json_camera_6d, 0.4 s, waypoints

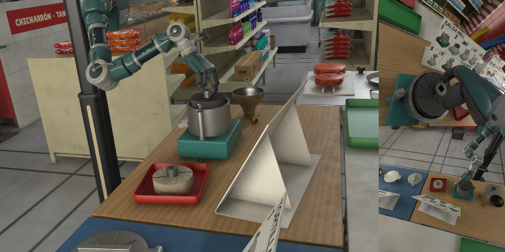R 62 -120 1361, 8 93 36, 67 22 -71, 27, tips 16 26 124, 23 68 126, 7 67 125, -10 43 56, -22 42 51. Base. Camera 588, -9 -93 -36
{"arm": {"position": [0.062, -0.120, 1.361], "rotation": [0.734, -0.303, 0.608, 0.674, 0.215, -0.706], "gripper": 0.027, "thumb": [0.016, 0.026, 0.124], "index": [0.023, 0.068, 0.126], "middle": [0.007, 0.067, 0.125], "ring": [-0.010, 0.043, 0.056], "little": [-0.022, 0.042, 0.051]}, "base": [0.000, 0.000, 0.000]}

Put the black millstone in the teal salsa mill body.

{"arm": {"position": [0.062, -0.113, 1.364], "rotation": [0.734, -0.303, 0.608, 0.674, 0.214, -0.707], "gripper": 0.012, "thumb": [0.020, 0.062, 0.109], "index": [0.021, 0.047, 0.118], "middle": [0.006, 0.049, 0.117], "ring": [-0.010, 0.043, 0.056], "little": [-0.021, 0.041, 0.052]}, "base": [0.000, 0.000, 0.000]}
